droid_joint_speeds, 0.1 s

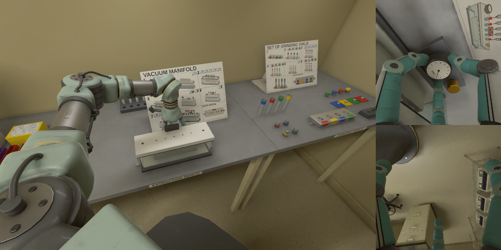R joints 163 66 -128 101 -123 153 -130, 333 -430 442, 0 0 -100, 14 -99 0, 142, tips 0 -84 145, 73 42 146, -72 42 146. L joints 83 59 -98 83 -119 90 52, 512 431 52, 0 0 -100, 59 81 0, 35, tips 0 25 145, 21 -13 146, -22 -13 146. Torso joints 417. Base. Head 35 42. Camera 93 48 608, 60 43 -68, 58 -82 0

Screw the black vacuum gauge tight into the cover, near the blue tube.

[0.00, 0.00, 0.00, 0.01, 0.00, 0.00, 0.00, 0.00, 0.000, 0.000, 0.000, 0.000, 0.000, 0.000, 0.000, 0.000, 0.000, 0.50, 0.07, -0.05, 0.14, -0.02, 0.53, -0.19, 0.86, 0.000, 0.000, 0.000, 0.000, 0.000, 0.000, 0.000, 0.000, 0.000, 0.001, 0.000, 0.000, 0.00, 0.00, 0.00]
